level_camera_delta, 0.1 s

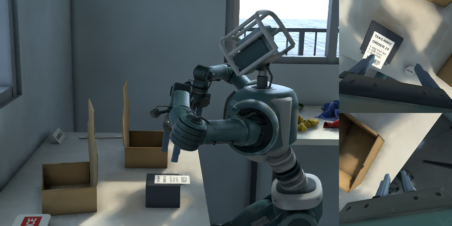R 110 521 2129, -14 98 12, 68 0 74, 30. L 7 523 1676, -17 98 -5, -28 0 96, 110. Base. Camera 668, 0 22 97, 100 -1 0

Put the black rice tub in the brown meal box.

R500500500500500500500 L500500500500500500500 B496534476
